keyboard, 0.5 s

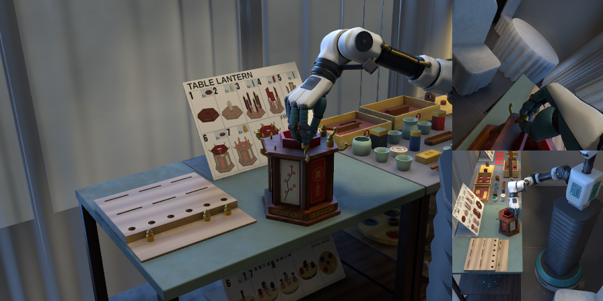R 160 398 1102, -10 99 -3, -76 -9 -64, 4, tips 15 36 124, 24 54 125, 6 55 126, -10 42 57, -22 41 52. Base. Camera 611, -2 36 93, 100 5 0

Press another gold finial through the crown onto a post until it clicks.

> d1 f20 x4 thumb 0 1 -1 little 0 1 -1
